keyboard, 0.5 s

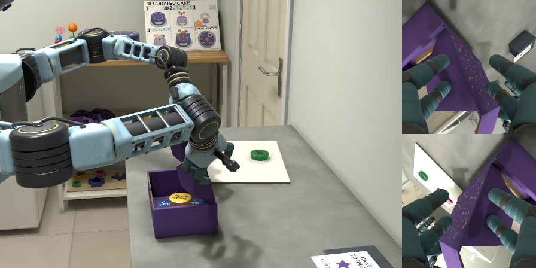R 20 503 1184, 11 73 68, -68 55 -48, 43, tips 19 -30 131, 19 30 131, -19 30 131, -19 -29 131. L -13 503 1399, 30 73 -62, 78 -56 -27, 44, tips 19 30 131, 19 -30 131, -19 -31 131, -19 30 131. Base. Camera 679, 0 34 94, 100 0 0

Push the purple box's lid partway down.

R> a35 f21 s5 l2 middle 0 -1 1 L> a34 f21 s5 i1 l3 middle 0 1 -1
